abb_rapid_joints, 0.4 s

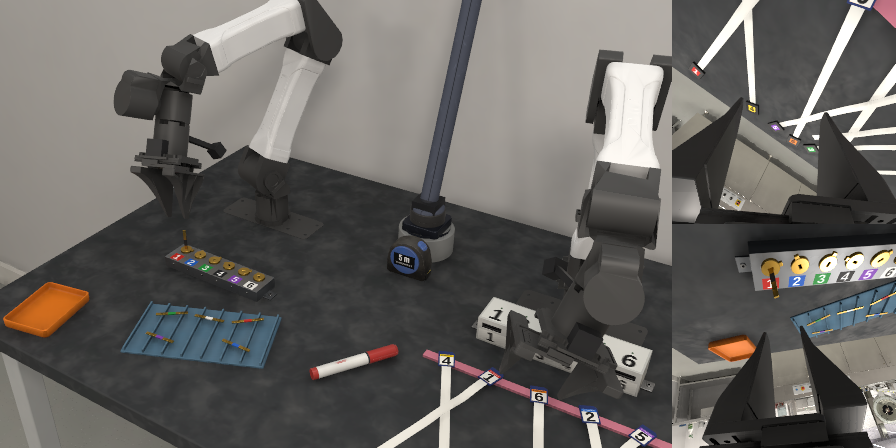R joints -21 -28 131 53 70 -29, 270 -340 104, 47 18 -86, -23 97 8, 30. L joints -14 -2 111 55 72 9, 352 314 111, 34 -23 -91, -30 89 -34, 75. Camera 1073 480 749, -73 -46 -51, -53 85 0
T_ROB_R: MoveAbsJ [-21.2,-27.9,131.1,53.3,69.9,-29.1], vmax, fine, tool0;
T_ROB_R: g_MoveTo 30.5;
T_ROB_L: MoveAbsJ [-14.4,-2.4,111.0,54.5,72.2,9.5], vmax, fine, tool0;
T_ROB_L: g_MoveTo 75.0;

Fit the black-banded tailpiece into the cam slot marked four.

T_ROB_R: MoveAbsJ [-20.3,-30.7,136.1,50.2,70.9,-35.5], vmax, fine, tool0;
